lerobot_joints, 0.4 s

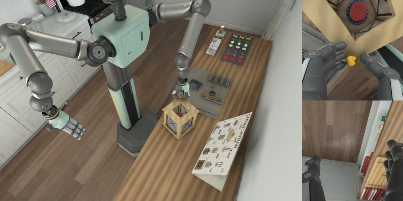R joints 40 138 -50 121 -71 30 67, 201 -593 423, 1 0 -100, 91 41 1, 126, tips 0 -75 145, 23 74 147, 0 74 147, -23 74 147. L joints 114 8 -130 110 -49 10 -133, 455 36 223, 1 0 -100, -78 -63 -1, 27, tips 0 23 145, 23 -21 146, 0 -22 147, -23 -21 146. Torso joints 931. Base. Camera 810 -639 1188, -41 44 -80, 78 62 -6
{"right_j1.pos": 40.3, "right_j2.pos": 138.4, "right_j3.pos": -49.7, "right_j4.pos": 121.4, "right_j5.pos": -71.3, "right_j6.pos": 30.1, "right_j7.pos": 67.1, "right_grip.pos": 100, "right_thumb_x.pos": 0.0, "right_thumb_y.pos": -75.3, "right_thumb_z.pos": 145.1, "right_index_x.pos": 23.0, "right_index_y.pos": 73.7, "right_index_z.pos": 146.7, "right_middle_x.pos": 0.0, "right_middle_y.pos": 73.7, "right_middle_z.pos": 146.7, "right_ring_x.pos": -23.0, "right_ring_y.pos": 73.7, "right_ring_z.pos": 146.7, "left_j1.pos": 113.9, "left_j2.pos": 7.6, "left_j3.pos": -129.8, "left_j4.pos": 109.7, "left_j5.pos": -48.9, "left_j6.pos": 10.4, "left_j7.pos": -133.2, "left_grip.pos": 22, "left_thumb_x.pos": 0.0, "left_thumb_y.pos": 23.2, "left_thumb_z.pos": 145.2, "left_index_x.pos": 23.0, "left_index_y.pos": -20.7, "left_index_z.pos": 146.3, "left_middle_x.pos": 0.0, "left_middle_y.pos": -21.8, "left_middle_z.pos": 146.6, "left_ring_x.pos": -23.0, "left_ring_y.pos": -21.3, "left_ring_z.pos": 146.1, "t1.pos": 930.9, "forward.pos": 0.0, "left.pos": 0.0, "turn_left.pos": 0.0}

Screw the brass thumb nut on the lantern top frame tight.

{"right_j1.pos": 40.3, "right_j2.pos": 138.4, "right_j3.pos": -49.7, "right_j4.pos": 121.4, "right_j5.pos": -71.3, "right_j6.pos": 30.1, "right_j7.pos": 67.1, "right_grip.pos": 100, "right_thumb_x.pos": 0.0, "right_thumb_y.pos": -75.3, "right_thumb_z.pos": 145.1, "right_index_x.pos": 23.0, "right_index_y.pos": 73.6, "right_index_z.pos": 146.8, "right_middle_x.pos": 0.0, "right_middle_y.pos": 73.6, "right_middle_z.pos": 146.8, "right_ring_x.pos": -23.0, "right_ring_y.pos": 73.6, "right_ring_z.pos": 146.8, "left_j1.pos": 108.7, "left_j2.pos": 11.8, "left_j3.pos": -123.2, "left_j4.pos": 108.4, "left_j5.pos": -57.2, "left_j6.pos": 7.9, "left_j7.pos": -81.9, "left_grip.pos": 21, "left_thumb_x.pos": 0.0, "left_thumb_y.pos": 23.9, "left_thumb_z.pos": 145.3, "left_index_x.pos": 23.0, "left_index_y.pos": -20.2, "left_index_z.pos": 146.5, "left_middle_x.pos": 0.0, "left_middle_y.pos": -21.8, "left_middle_z.pos": 146.7, "left_ring_x.pos": -23.0, "left_ring_y.pos": -22.0, "left_ring_z.pos": 146.2, "t1.pos": 930.9, "forward.pos": 0.2, "left.pos": 0.2, "turn_left.pos": 0.0}
